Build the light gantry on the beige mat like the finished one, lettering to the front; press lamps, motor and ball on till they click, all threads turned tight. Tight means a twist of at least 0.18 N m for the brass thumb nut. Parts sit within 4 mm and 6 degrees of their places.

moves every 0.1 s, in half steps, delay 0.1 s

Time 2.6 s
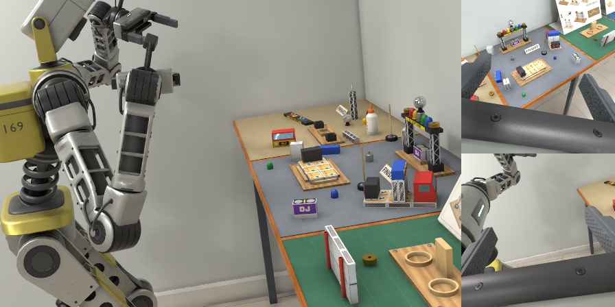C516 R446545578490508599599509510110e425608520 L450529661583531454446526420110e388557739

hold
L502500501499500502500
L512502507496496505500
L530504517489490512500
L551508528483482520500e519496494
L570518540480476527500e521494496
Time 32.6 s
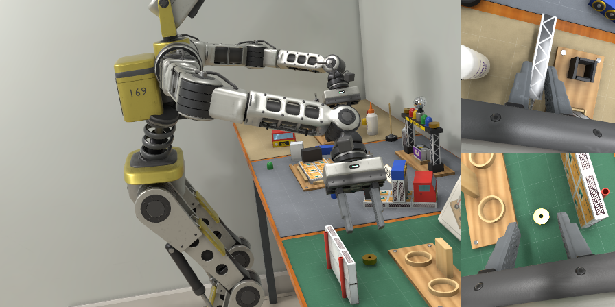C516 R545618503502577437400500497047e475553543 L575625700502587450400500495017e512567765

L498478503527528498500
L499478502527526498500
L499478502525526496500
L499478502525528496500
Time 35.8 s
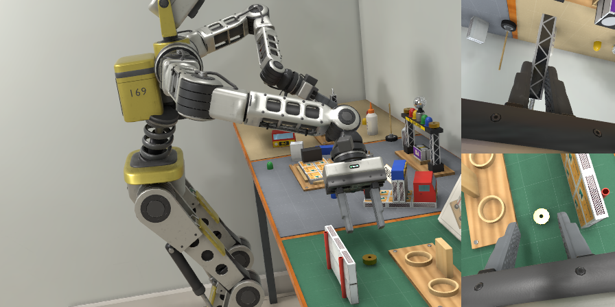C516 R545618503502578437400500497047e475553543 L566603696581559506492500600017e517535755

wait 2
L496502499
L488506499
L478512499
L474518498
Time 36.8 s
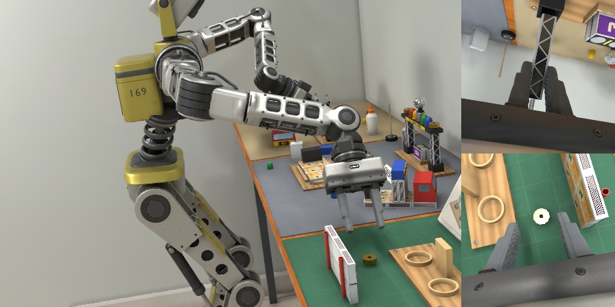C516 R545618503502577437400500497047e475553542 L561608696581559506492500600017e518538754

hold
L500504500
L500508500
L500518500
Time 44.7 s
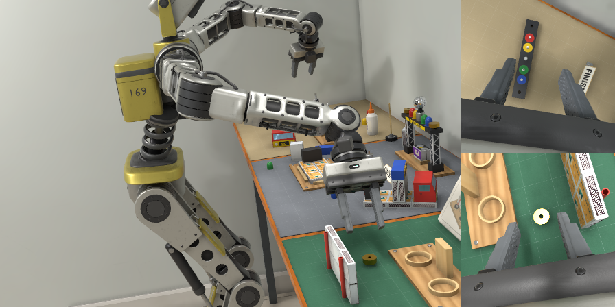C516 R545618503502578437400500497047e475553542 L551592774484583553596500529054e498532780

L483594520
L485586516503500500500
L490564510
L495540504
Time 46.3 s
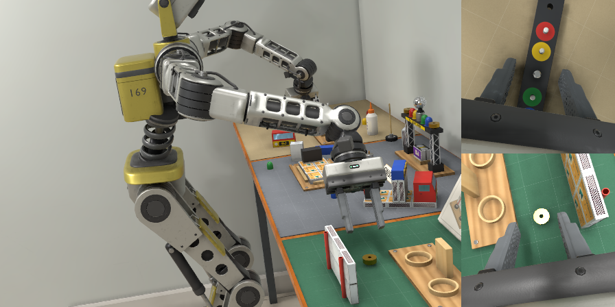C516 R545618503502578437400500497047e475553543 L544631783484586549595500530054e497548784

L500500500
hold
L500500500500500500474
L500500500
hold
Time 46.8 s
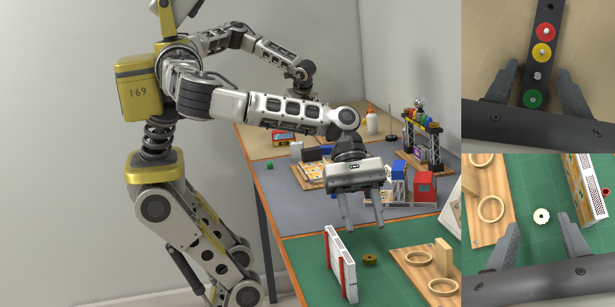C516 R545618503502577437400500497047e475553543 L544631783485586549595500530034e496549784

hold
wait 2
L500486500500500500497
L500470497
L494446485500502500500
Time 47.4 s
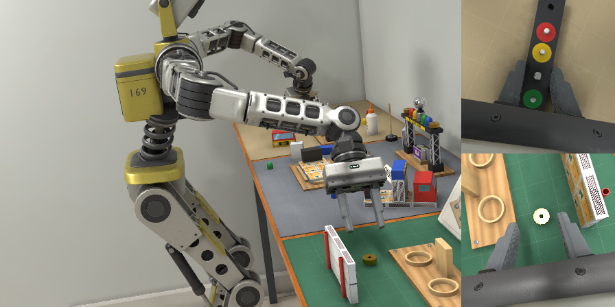C516 R545618503502577437400500497047e475553543 L544629783485586549595500530031e496548785

L487426468500504500500
L481422446500506500500
L478430429500506500500
L481436418499508502500
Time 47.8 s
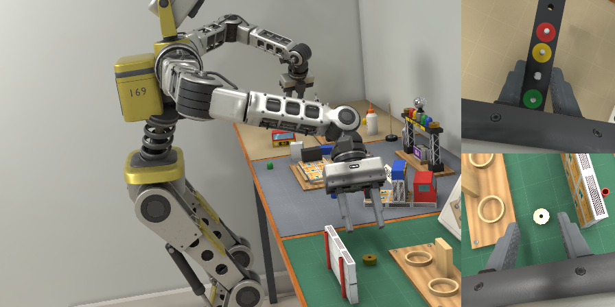C516 R545618503502577437400500497047e475553543 L541614774487586550596499526031e493542786

L486442412499508502500e525466474
L492448407502508501500
L499452404502508501500
L507456403499508502500e547464440
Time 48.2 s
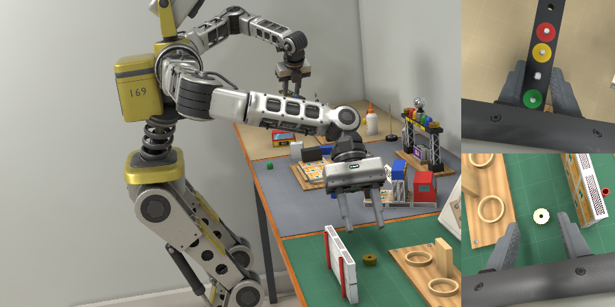C516 R545618503502577437400500497047e475553543 L538601754490585551598500520031e498536781

L515460404499508502500e547450427
L523464402500508500500e545444413
L530468403500508500500e542462414
L537478408500508500500e537474413
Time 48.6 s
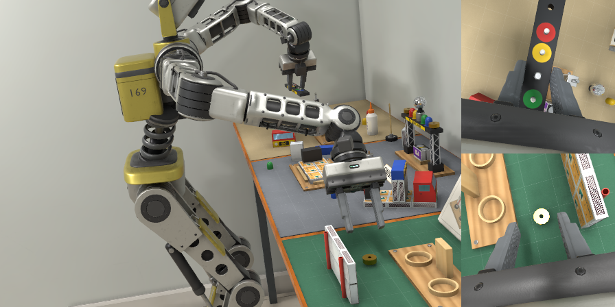C516 R545618503502577437400500497047e475553543 L541594736492585551599500515031e508526766

L538490419500508500500e531478416
L531502446498508499500e520490440
L519514472498506499500
L507514490
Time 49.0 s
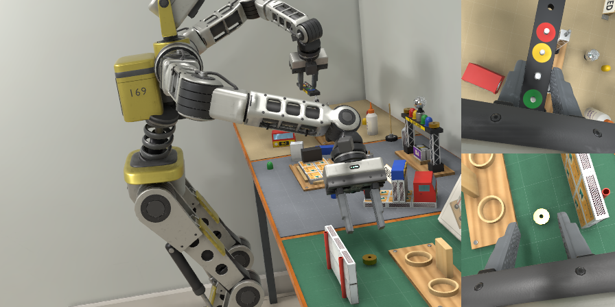C516 R545618502502578437400500497047e475553543 L549592718495586552600500509031e515522749

R500498500
hold
hold
R501508496498502499500 L512500501
R500516490497502500500 L525502504
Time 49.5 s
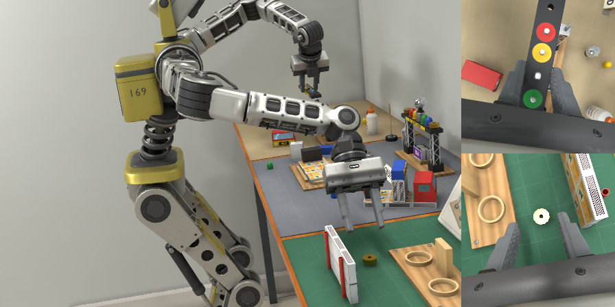C516 R545618503502577437400500497047e475553542 L550593718496586551600500508031e516523747

R498530483494502501500 L538508503
R497540478493502500500 L543514502
R498542476493502500500e522506504 L532522501
R500536480493502500500e522506507 L514530501
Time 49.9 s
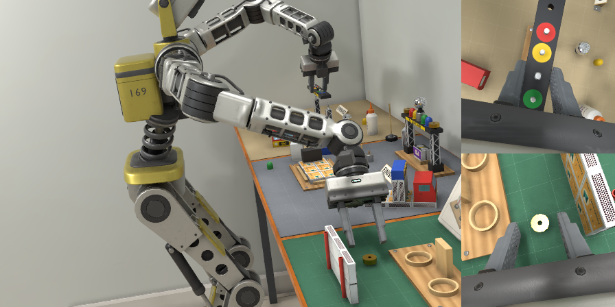C516 R544624499501575434400500499047e478555543 L557594718496586551600500508031e518525745

R501524486e516504505 L504532501
R497518490 L500530500
R499510494 L498526499
L499522502
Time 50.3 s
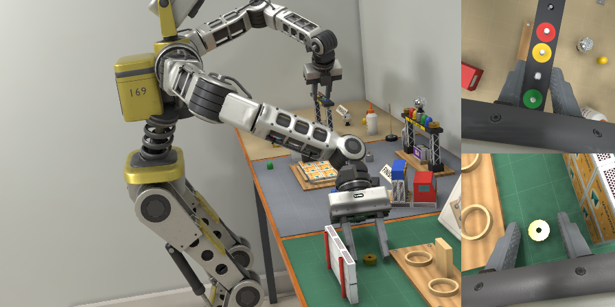C516 R544630495500573432400500500047e481556544 L559602718496586551600500508031e519529743

L499514502
L500504500
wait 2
L500502500500500500512
hold
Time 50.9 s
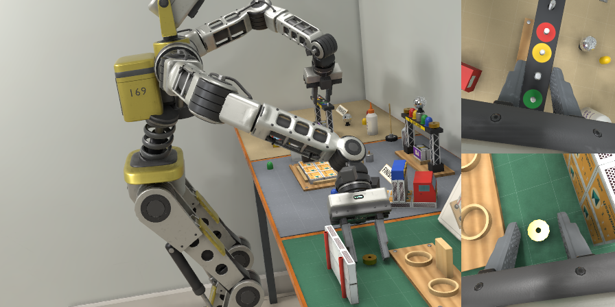C516 R544630495500573432400500500047e482556544 L559604718496586551600500508031e520531743

hold
hold
L500492497
L500480493
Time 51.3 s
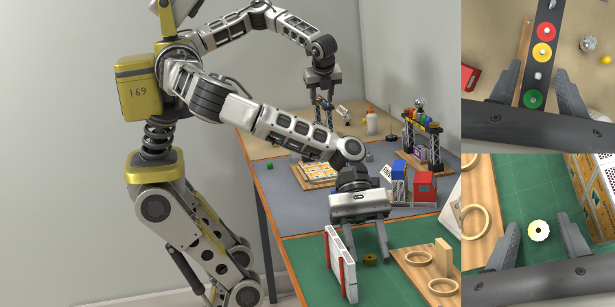C516 R544630495500573432400500500047e482556544 L559604718496586552600500508043e520531743

L498466489500508500500
L495456484500522500500
L483458482500532500505
L466472485500536500500
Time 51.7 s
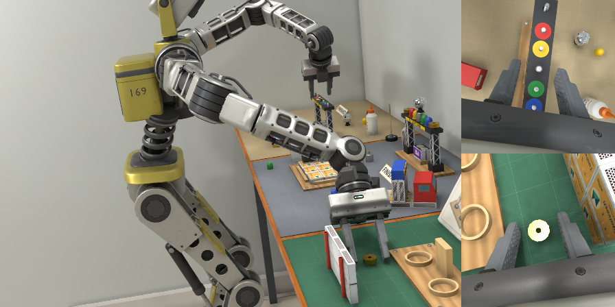C516 R544630495500573432400500500047e482556544 L558596715502586552600500497044e519527743

L455490484500536500500
L453504483500534500500
L454514481500534500500
L456518479499536502500
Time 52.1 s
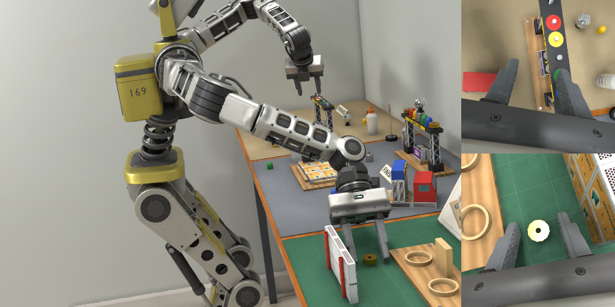C516 R544630495500573432400500500047e482556544 L548595712516586549596499471048e516522747

L456522475499536502500
L460526473500534500500
L463530470500534500500
L464530468502534501500
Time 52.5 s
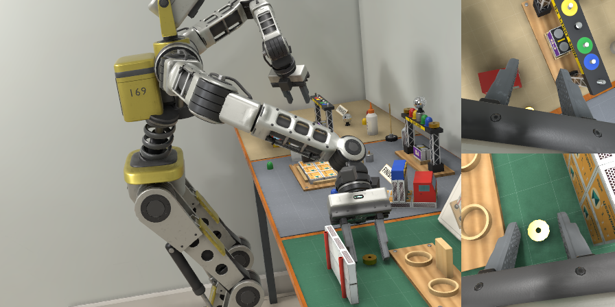C516 R544630495500573432400500500047e482556544 L539600706528586543584499446048e515521747

L469530464500534500500
L473532462500536500500e509506472
L475534459499536502500
L478534459499534502500
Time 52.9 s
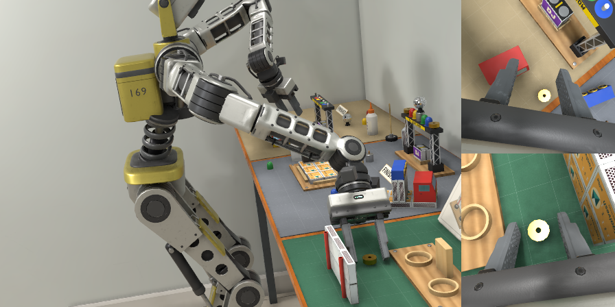C516 R544630495500573432400500500047e482556544 L533606699538585536569500428048e517523742

L482534457500534500500
L486536455500536500500
L490536460500536500500
L494532471500534500500
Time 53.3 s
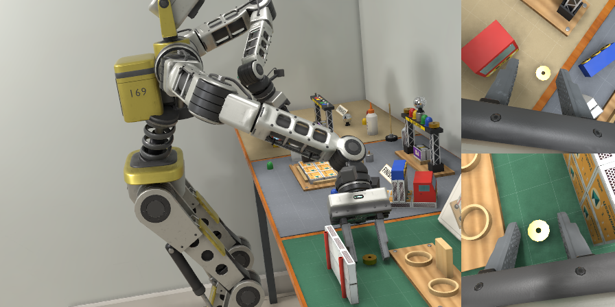C516 R544630495500573432400500500047e481556544 L529614689546586523545500411048e520527735

L498520483500526500500
L499508492499514502500
hold
L500500500
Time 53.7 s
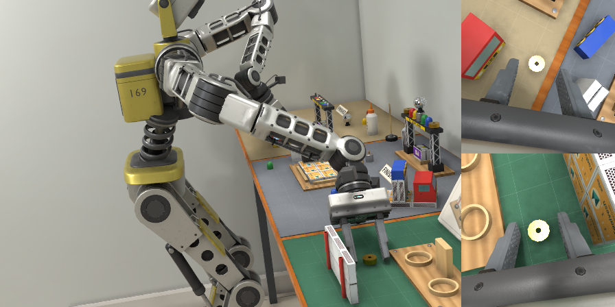C516 R544630495500573432400500500047e481556544 L529618685549586515530500405048e521530733

hold
L503506502
L508520503
L513534502e506518489
L516548505501498498500
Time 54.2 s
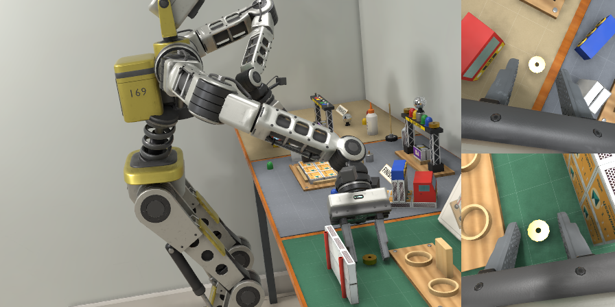C516 R544630495500573432400500500047e482556544 L529620686549586515530500405048e522531733

L515548504
L512538504
L509522502
hold
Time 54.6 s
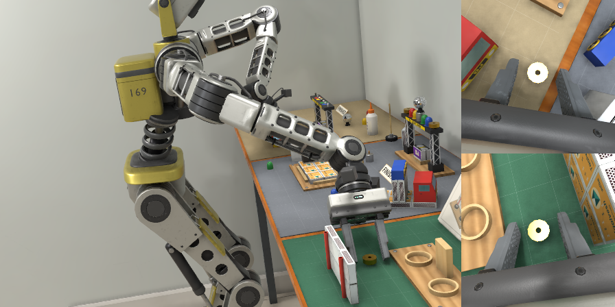C516 R544630495500573432400500500047e482556544 L532629686549586516531500405048e523537731

L500502500
hold
hold
L500500500500500500474
hold
